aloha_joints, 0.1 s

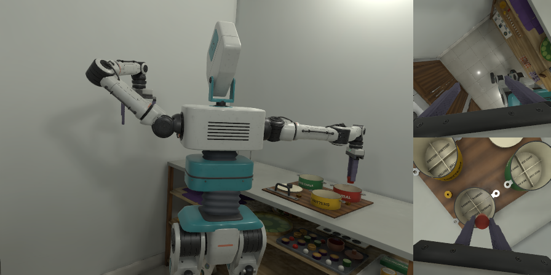R joints 108 100 -104 49 -95 91 -121, 194 -794 114, 0 0 -100, 94 -33 0, 38. L joints -1 127 26 111 133 -96 32, 330 338 364, 0 0 -100, 0 -100 0, 128. Torso joints 401. Base. Camera -1153 341 527, 96 -23 -15, -22 -97 6
[-0.022, 2.214, 0.457, 1.933, 2.320, -1.673, 0.563, 1.00, 1.877, 1.739, -1.811, 0.855, -1.652, 1.587, -2.114, 0.30, 0.401, 0.000, 0.000, 0.000]

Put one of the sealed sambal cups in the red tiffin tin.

[-0.028, 2.213, 0.455, 1.926, 2.317, -1.671, 0.557, 1.00, 1.875, 1.730, -1.816, 0.853, -1.651, 1.587, -2.107, 0.28, 0.401, -0.014, 0.000, -0.027]
